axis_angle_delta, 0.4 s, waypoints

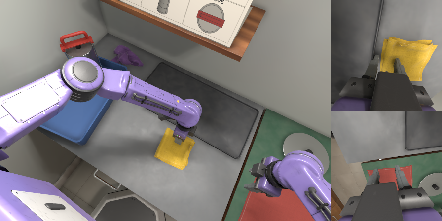R 455 -288 152, -1 8 -100, 100 9 0, 46. L 500 -9 18, -4 0 -100, -99 -11 4, 44. Base. Camera 219 -79 798, 40 22 -89, 55 -84 4

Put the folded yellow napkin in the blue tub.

right position: 0.0 0.0 0.0
left position: -0.1 -0.1 -0.5
base: 0.0 0.0 0.0
